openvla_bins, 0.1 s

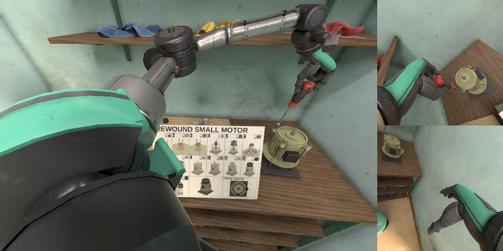R 420 244 -138, 1 77 64, 76 -42 50, 96, tips 15 -12 123, 21 106 124, 4 106 125, -13 107 122, -28 104 102. L 396 -123 462, 3 66 75, -100 -4 7, 14, tips 16 -26 124, 15 -66 125, 7 -45 63, -10 -43 56, -22 -42 51. Base. Head 57 39. Camera 585, -1 -77 -63

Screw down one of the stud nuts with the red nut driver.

128 128 128 128 128 128 255 128 128 128 128 128 128 128 128 128 128 128 128 128 128 128 128 128 128 128 135 136 0 128 128 128 128 128 128 128 128 128 128 128 128 128 128 128 128 128 128 128 128
